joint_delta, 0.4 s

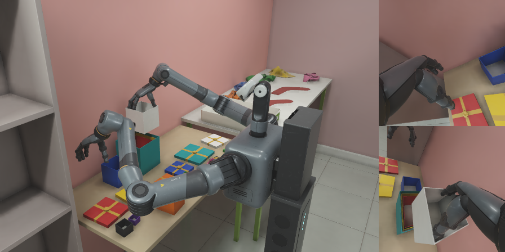R joints 81 41 -36 70 80 -84 -7, 709 -107 1061, 1 1 -100, 67 75 1, 96, tips 13 -12 122, 29 101 124, 6 119 121, -18 104 119. L joints 53 67 -30 106 56 -89 53, 640 301 993, 0 0 -100, -97 -23 0, 88, tips 17 6 124, 28 -99 124, 6 -99 125, -17 -99 121. Torso joints 517. Base. Camera -346 1114 1698, 49 -77 -42, -84 -54 1

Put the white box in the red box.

R469467463547481551536500t500485494i501508498m500500500r499507498 L499500500501499501501501t500500500i500500501m500500500r500500500 T501 B500500500
